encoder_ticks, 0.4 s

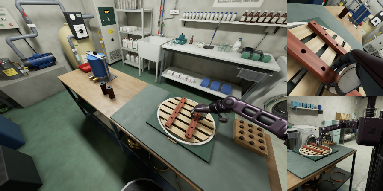R joints 78 65 -95 84 117 -48 -55, 509 -283 76, 0 0 -100, 51 86 0, 25, tips 13 20 104, 20 57 105, 5 57 105, -9 35 47, -18 35 43. Torso joints 635. Base. Head 6 43. Camera 133 5 582, 73 8 -68, 10 -99 0
2934,2782,968,3001,3378,1506,1424,25,13,20,104,20,57,105,5,57,105,-9,35,47,-18,35,43,635,0,0,2048,2114,2535

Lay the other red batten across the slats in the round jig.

2926,2777,970,2992,3384,1505,1411,11,14,35,100,19,49,103,5,51,102,-9,36,46,-18,34,44,635,0,0,2048,2114,2535
